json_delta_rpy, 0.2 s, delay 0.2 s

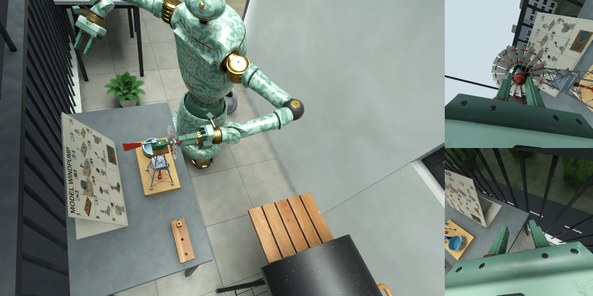R 599 -233 318, 69 18 -70, 25 -97 0, 43. L 548 373 306, 90 -44 0, -3 -6 -100, 28. Base. Camera 929 761 1144, -49 -27 -83, -71 68 20

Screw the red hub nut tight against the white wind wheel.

{"left": {"grip": 0.14}}
